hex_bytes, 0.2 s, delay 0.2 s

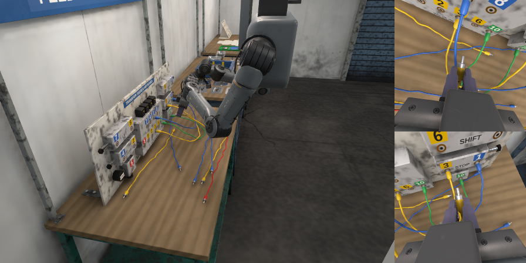R -72 586 1554, -54 78 31, 35 -13 93, 14. L -113 654 1359, -35 92 18, 9 -16 98, 14. Base. Camera 871, -1 49 87, 100 2 0

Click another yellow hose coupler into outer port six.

8FB7DD8C48336DF7A1FFF88A82FA237DC800867FEE800800800
